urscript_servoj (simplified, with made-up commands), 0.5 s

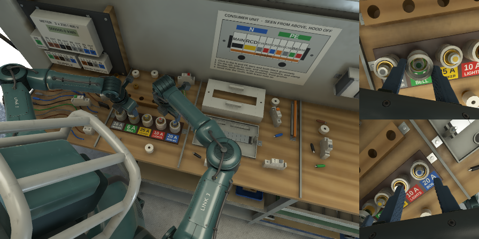R joints 92 -8 -96 66 -93 84 -102, 482 114 136, 13 -1 -99, -6 -100 0, 49. L joints 92 69 -106 121 74 -71 56, 416 289 86, 20 0 -98, 1 -100 1, 43. Torso joints 383. Base. Camera 111 -217 943, 40 32 -86, 61 -79 -1
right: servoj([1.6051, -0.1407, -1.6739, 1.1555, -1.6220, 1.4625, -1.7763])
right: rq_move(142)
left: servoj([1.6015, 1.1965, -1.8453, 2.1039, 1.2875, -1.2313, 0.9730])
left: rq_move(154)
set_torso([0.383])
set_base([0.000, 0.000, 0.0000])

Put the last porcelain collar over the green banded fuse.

left: servoj([1.5395, 1.1778, -1.8667, 2.0784, 1.2271, -1.1733, 0.9914])
left: rq_move(177)
set_base([0.000, 0.000, 0.0003])
